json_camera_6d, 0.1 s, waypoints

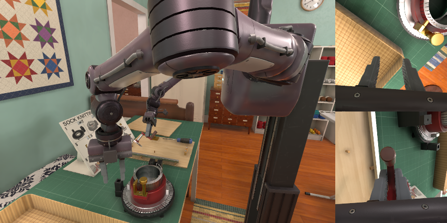R -113 135 965, -13 90 -42, -16 -44 -88, 12. L -158 193 502, -1 95 31, 97 -8 25, 36. Base. Camera 560, 0 -95 -32
{"right": {"position": [-0.113, 0.135, 0.965], "rotation": [0.979, 0.043, -0.199, -0.161, -0.438, -0.885], "gripper": 0.012}, "left": {"position": [-0.158, 0.193, 0.502], "rotation": [-0.260, -0.306, 0.916, 0.966, -0.076, 0.249], "gripper": 0.036}, "base": [0.000, 0.000, 0.000]}

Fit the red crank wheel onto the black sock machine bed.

{"right": {"position": [-0.107, 0.139, 0.950], "rotation": [0.991, 0.122, -0.048, 0.012, -0.451, -0.892], "gripper": 0.000}, "left": {"position": [-0.158, 0.193, 0.503], "rotation": [-0.260, -0.306, 0.916, 0.966, -0.076, 0.249], "gripper": 0.036}, "base": [0.000, 0.001, 0.000]}
